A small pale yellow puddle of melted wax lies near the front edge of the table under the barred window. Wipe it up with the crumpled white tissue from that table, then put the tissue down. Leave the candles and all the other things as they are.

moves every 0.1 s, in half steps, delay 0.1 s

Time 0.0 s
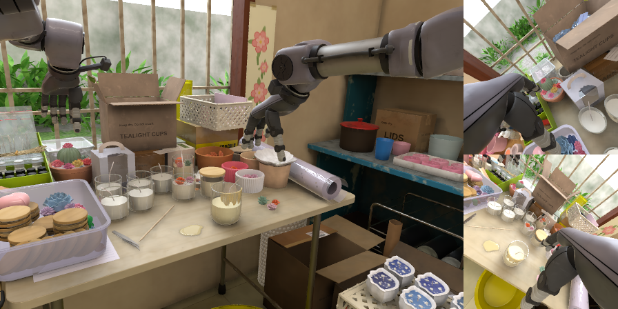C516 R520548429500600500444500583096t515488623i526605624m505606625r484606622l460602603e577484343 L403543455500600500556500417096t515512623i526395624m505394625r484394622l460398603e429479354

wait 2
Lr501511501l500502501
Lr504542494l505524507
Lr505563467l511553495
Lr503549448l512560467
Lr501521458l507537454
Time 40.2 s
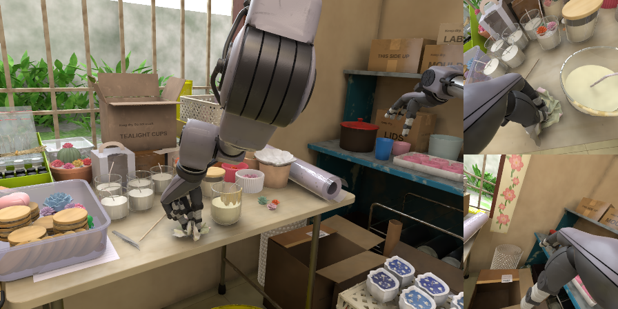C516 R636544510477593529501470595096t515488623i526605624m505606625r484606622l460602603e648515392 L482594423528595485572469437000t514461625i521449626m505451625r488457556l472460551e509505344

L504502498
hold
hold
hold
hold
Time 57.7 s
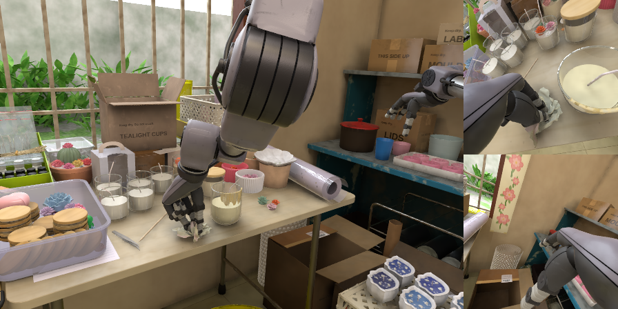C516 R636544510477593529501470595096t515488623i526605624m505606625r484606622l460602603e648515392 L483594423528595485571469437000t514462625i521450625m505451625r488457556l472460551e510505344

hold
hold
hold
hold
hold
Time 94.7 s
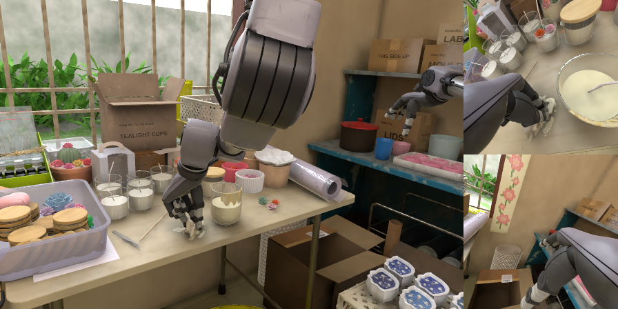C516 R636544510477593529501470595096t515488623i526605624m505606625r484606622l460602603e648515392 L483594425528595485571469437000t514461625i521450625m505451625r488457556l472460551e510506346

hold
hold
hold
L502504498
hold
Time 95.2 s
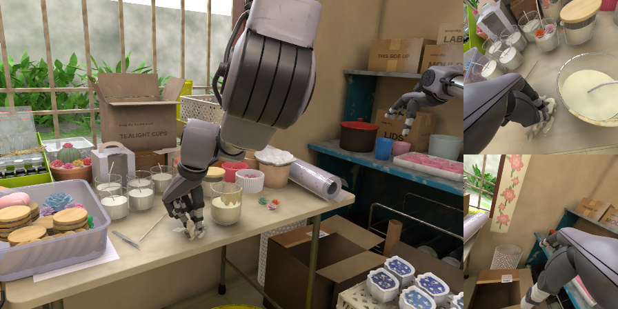C516 R636544510477593529501470595096t515488623i526605624m505606625r484606622l460602603e648515392 L483594425528595485571469437000t514461625i521450625m505451625r488457556l472460551e510506346

hold
L504502498
hold
L504500498
hold
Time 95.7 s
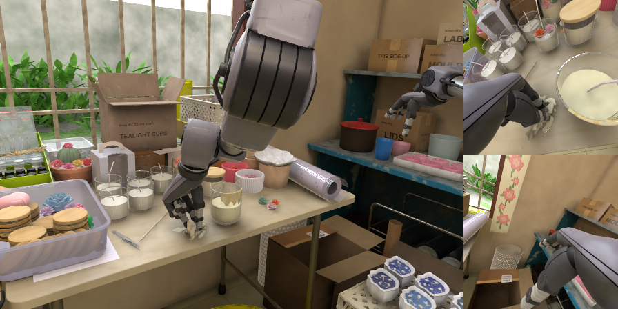C516 R636544510477593529501470595096t515488623i526605624m505606625r484606622l460602603e648515392 L483594425528595485571469437000t514461625i521450625m505451625r488457556l472460551e510506346

L502498500
hold
L502498500
hold
hold
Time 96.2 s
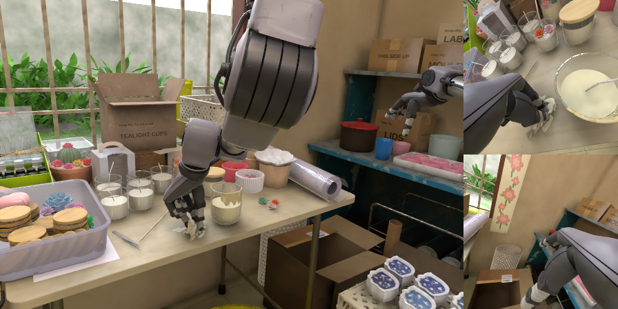C516 R636544510477593529501470595096t515488623i526605624m505606625r484606622l460602603e648515392 L484593425528595485571469437000t514461625i521450625m505451625r488457556l472460551e510506345

hold
L502500502
hold
L502500500
hold
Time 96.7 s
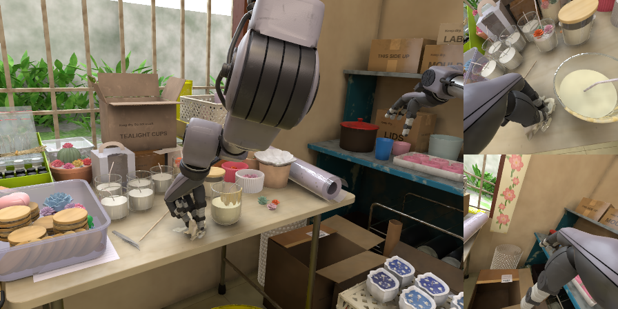C516 R636544510477593529501470595096t515488623i526605624m505606625r484606622l460602603e648515392 L484593425528595485571469437000t514461625i521450625m505451625r488457556l472460551e511506345

hold
hold
L502500500
hold
hold
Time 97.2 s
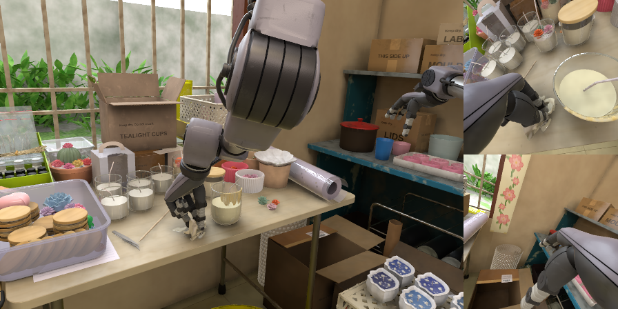C516 R636544510477593529501470595096t515488623i526605624m505606625r484606622l460602603e648515392 L484593425528595485571469437000t514461625i521450625m505451625r488457556l472460551e511506345

hold
hold
L502500500
hold
hold
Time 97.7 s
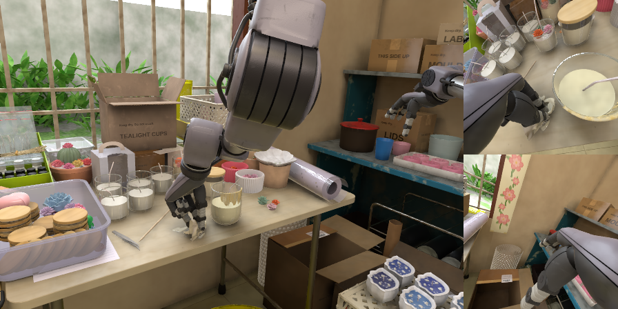C516 R636544510477593529501470595096t515488623i526605624m505606625r484606622l460602603e648515392 L485593425528595485571469437000t514461625i521450625m505451625r488457556l472460551e511506345

hold
hold
L502500498
hold
L502500500
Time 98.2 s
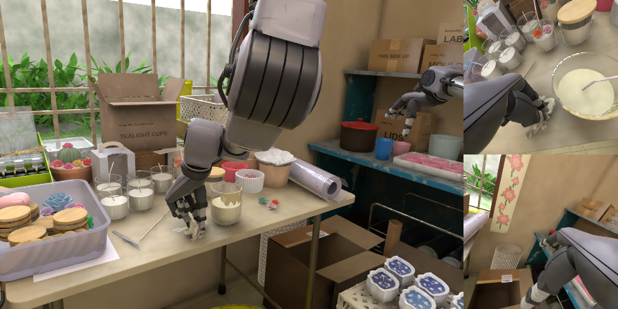C516 R636544510477593529501470595096t515488623i526605624m505606625r484606622l460602603e648515392 L485593425528595485571469437000t514461625i521450625m505451625r488457556l472460551e511506345

hold
hold
hold
hold
L502500498
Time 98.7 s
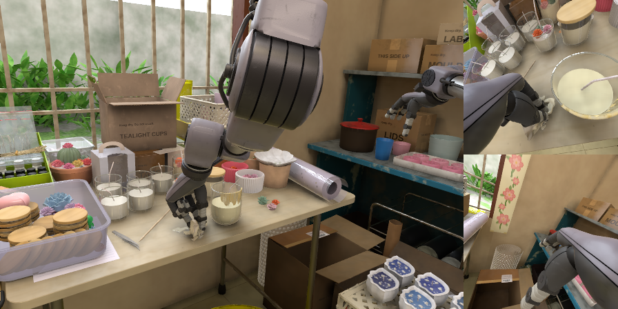C516 R636544510477593529501470595096t515488623i526605624m505606625r484606622l460602603e648515392 L485593425528595485571469437000t514461625i521450625m505451625r488457556l472460551e511506345

hold
hold
hold
hold
L502500500
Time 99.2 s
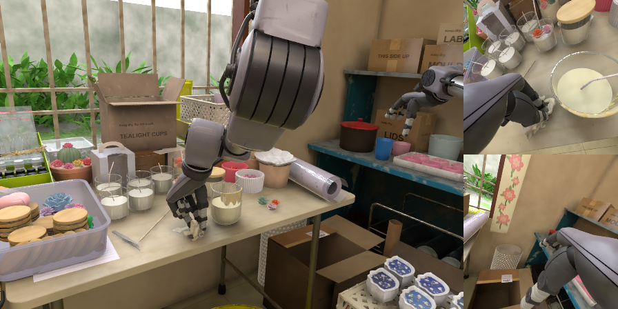C516 R636544510477593529501470595096t515488623i526605624m505606625r484606622l460602603e648515392 L485593424528595485571469437000t514461625i521450625m505451625r488457556l472460551e512506345

hold
hold
hold
hold
L502500498
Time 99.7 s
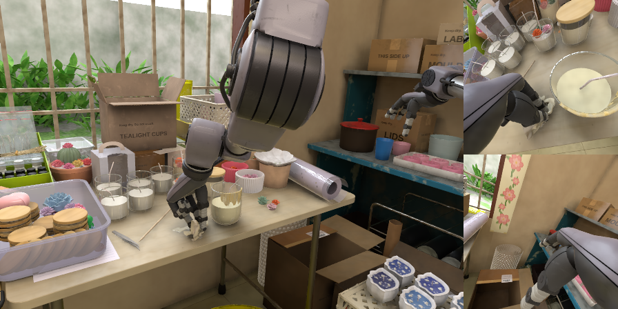C516 R636544510477593529501470595096t515488623i526605624m505606625r484606622l460602603e648515392 L485593424528595485571469437000t514461625i521450625m505451625r488457556l472460551e512506345

hold
hold
hold
hold
hold
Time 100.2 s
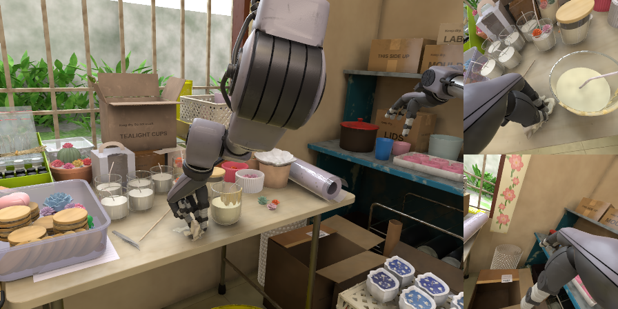C516 R636544510477593529501470595096t515488623i526605624m505606625r484606622l460602603e648515392 L486593424528595485571469437000t514461625i521450625m505451625r488457556l472460551e512506345

L502500500
hold
hold
hold
L500500498
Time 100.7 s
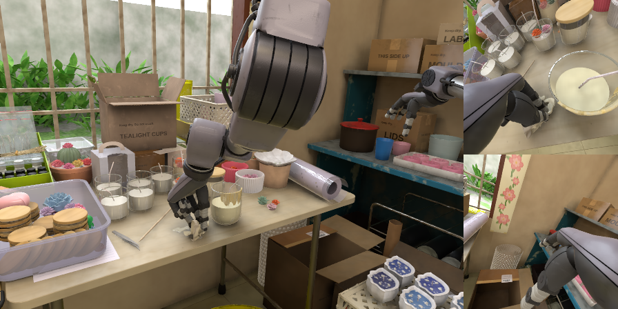C516 R636544510477593529501470595096t515488623i526605624m505606625r484606622l460602603e648515392 L486593424528595485571469437000t514461625i521450625m505451625r488457556l472460551e512506345

hold
hold
L502500500
hold
hold
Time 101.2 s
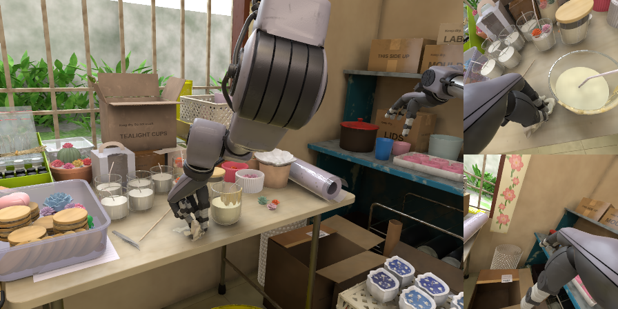C516 R636544510477593529501470595096t515488623i526605624m505606625r484606622l460602603e648515392 L486593424528595485571469437000t514461625i521450625m505451625r488457556l472460551e512506344

hold
hold
L502500498
hold
hold
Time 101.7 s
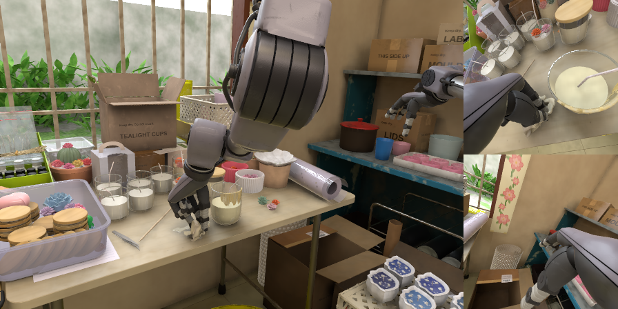C516 R636544510477593529501470595096t515488623i526605624m505606625r484606622l460602603e648515392 L486593424528595485571469437000t514461625i521450625m505451625r488457556l472460551e513506344

hold
hold
hold
L502498500
hold
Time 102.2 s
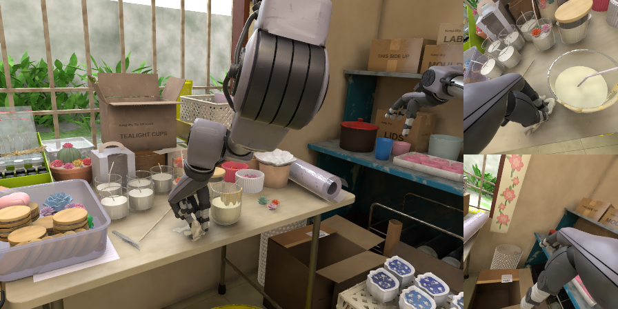C516 R636544510477593529501470595096t515488623i526605624m505606625r484606622l460602603e648515392 L486593424528595485571469437000t514461625i521450625m505451625r488457556l472460551e513506344

L500500498
hold
L500500498
hold
L502500500
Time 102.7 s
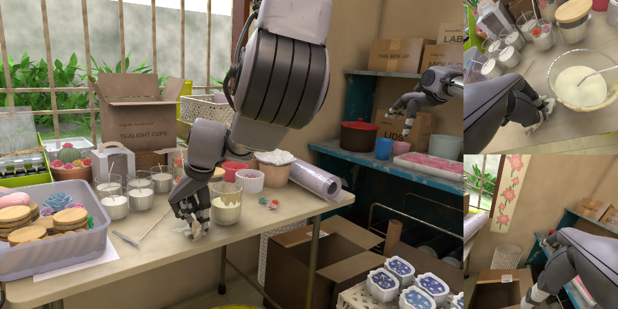C516 R636544510477593529501470595096t515488623i526605624m505606625r484606622l460602603e648515392 L487593423528595485571469437000t514461625i521450625m505451625r488457556l472460551e513506344

hold
hold
hold
L500500498
hold
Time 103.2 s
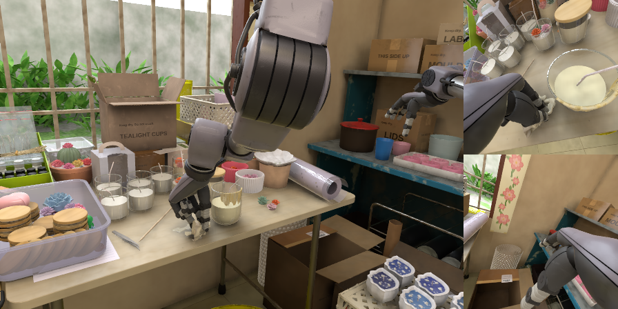C516 R636544510477593529501470595096t515488623i526605624m505606625r484606622l460602603e648515392 L487593423528595485571469437000t514461625i521450625m505451625r488457556l472460551e513506344

hold
L502500500
hold
hold
L500500498
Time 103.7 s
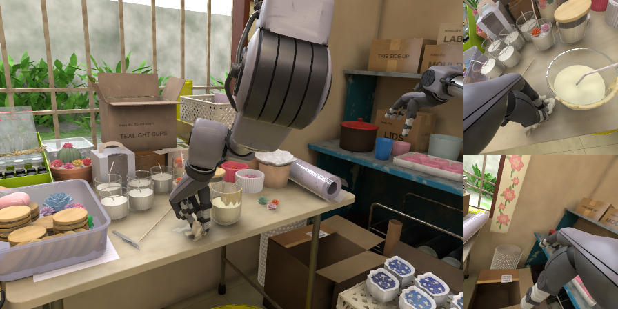C516 R636544510477593529501470595096t515488623i526605624m505606625r484606622l460602603e648515392 L487593423528595485571469437000t514461625i521450625m505451625r488457556l472460551e513506343

hold
hold
hold
hold
L500500498
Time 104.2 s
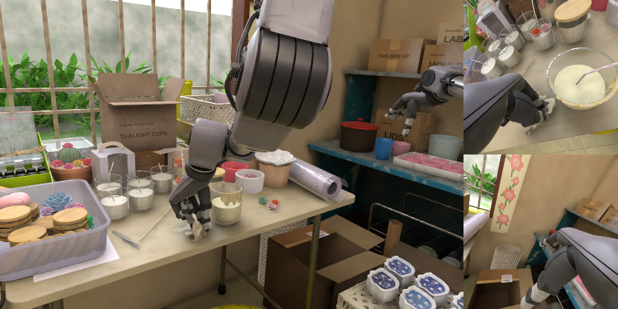C516 R636544510477593529501470595096t515488623i526605624m505606625r484606622l460602603e648515392 L487593423528595485571469437000t514461625i521450625m505451625r488457556l472460551e513506343

hold
L502500498
hold
hold
hold
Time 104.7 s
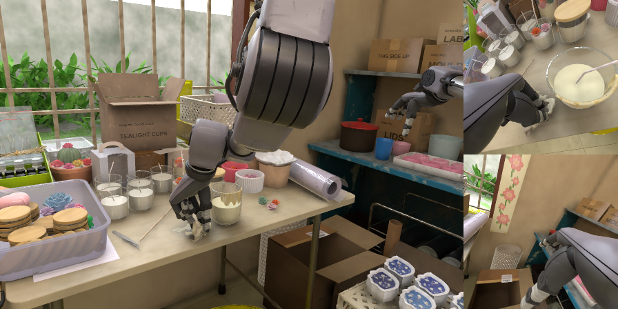C516 R636544510477593529501470595096t515488623i526605624m505606625r484606622l460602603e648515392 L487593422528595485571469437000t514461625i521450625m505451625r488457556l472460551e513505343

hold
L500500498
hold
hold
hold
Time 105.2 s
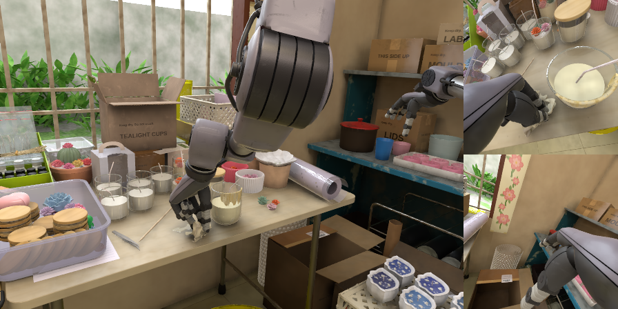C516 R636544510477593529501470595096t515488623i526605624m505606625r484606622l460602603e648515392 L487593422528595485571469437000t514461625i521450625m505451625r488457556l472460551e513505343

hold
L500500502
hold
L500500502
L500500502
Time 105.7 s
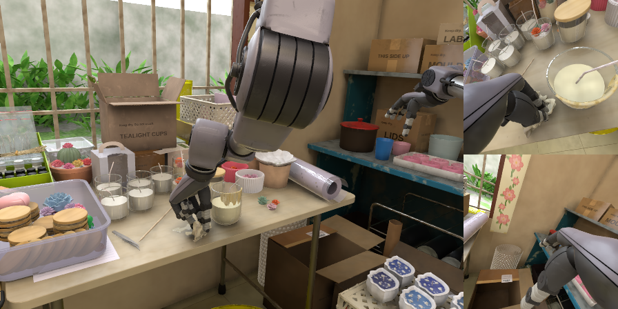C516 R636544510477593529501470595096t515488623i526605624m505606625r484606622l460602603e648515392 L487593422528595485571469437000t514461625i521450625m505451625r488457556l472460551e513505343

L500500504
hold
L498500502
L498500502
hold
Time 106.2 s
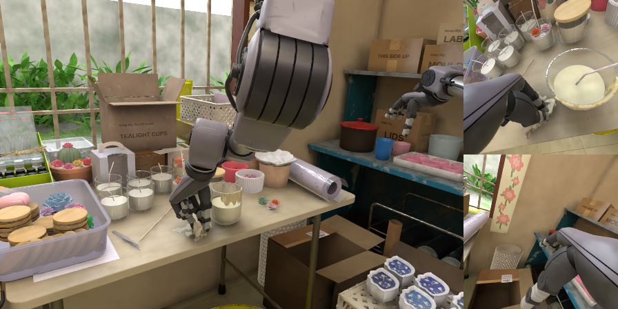C516 R636544510477593529501470595096t515488623i526605624m505606625r484606622l460602603e648515392 L487593423528595485571469437000t514461625i521450625m505451625r488457556l472460551e513506343

L500500504
hold
L500500502
L500500502
L498500502
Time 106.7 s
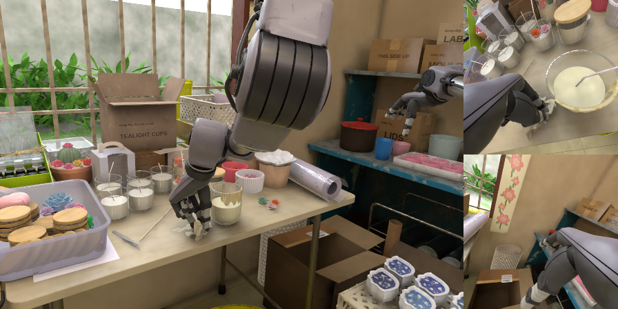C516 R636544510477593529501470595096t515488623i526605624m505606625r484606622l460602603e648515392 L487593424528595485571469437000t514461625i521450625m505451625r488457556l472460551e513506344

L498500502
L498500502
L500500502
L500500502
L500500502
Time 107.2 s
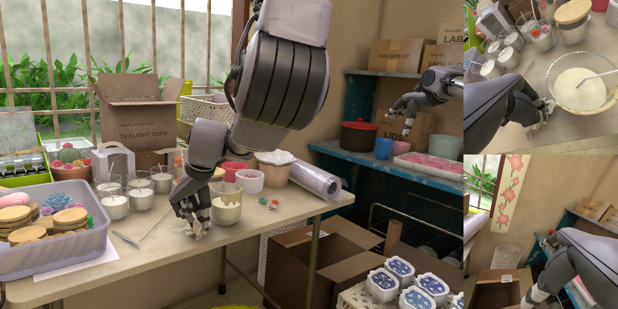C516 R636544510477593529501470595096t515488623i526605624m505606625r484606622l460602603e648515392 L487593424528595485571469437000t514461625i521450625m505451625r488457556l472460551e513506345

L498500504
hold
hold
L500500502
hold
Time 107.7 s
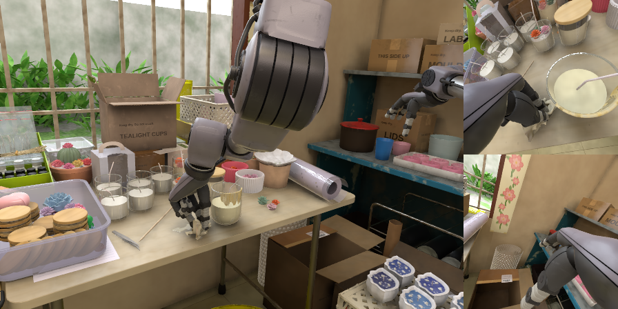C516 R636544510477593529501470595096t515488623i526605624m505606625r484606622l460602603e648515392 L487593425528595485571469437000t514461625i521450625m505451625r488457556l472460551e513506345

L498500504
hold
L498500502
L498500502
hold
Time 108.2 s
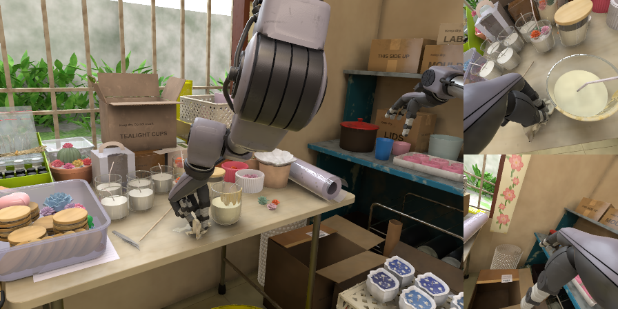C516 R636544510477593529501470595096t515488623i526605624m505606625r484606622l460602603e648515392 L486593426528595485571469437000t514461625i521450625m505451625r488457556l472460551e513507346

L500500502
L500500502
L498500504
hold
hold
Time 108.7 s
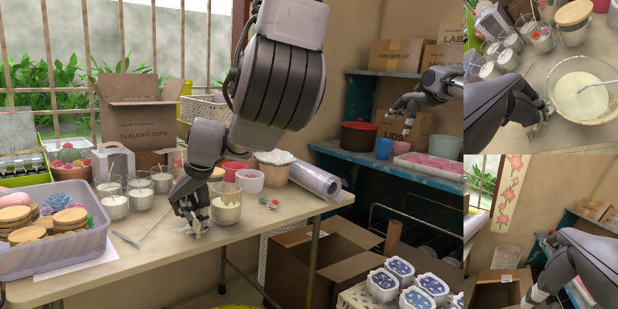C516 R636544510477593529501470595096t515488623i526605624m505606625r484606622l460602603e648515392 L486593426528595485571469437000t514461625i521450625m505451625r488457556l472460551e513507346

L500500500
L498500502
hold
L498500502
L500500502
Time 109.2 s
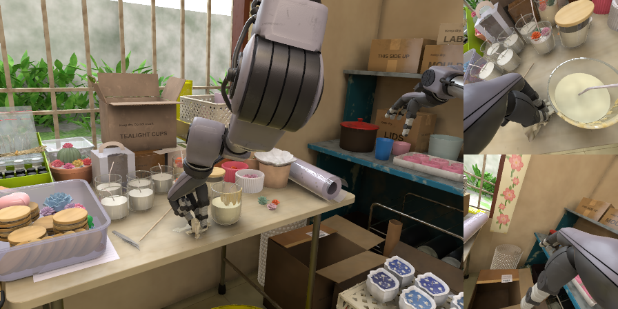C516 R636544510477593529501470595096t515488623i526605624m505606625r484606622l460602603e648515392 L485593427528595485571469437000t514461625i521450625m505451625r488457556l472460551e512507347

hold
L498500502
L498500502
L498500502
L498500502
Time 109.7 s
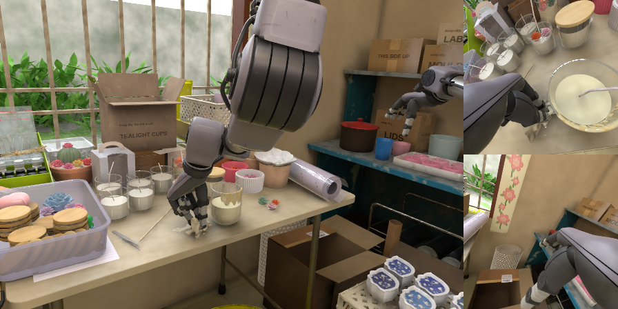C516 R636544510477593529501470595096t515488623i526605624m505606625r484606622l460602603e648515392 L485593427528595485571469437000t514461625i521450625m505451625r488457556l472460551e512507347

L498500502
L498500502
hold
hold
L498500502
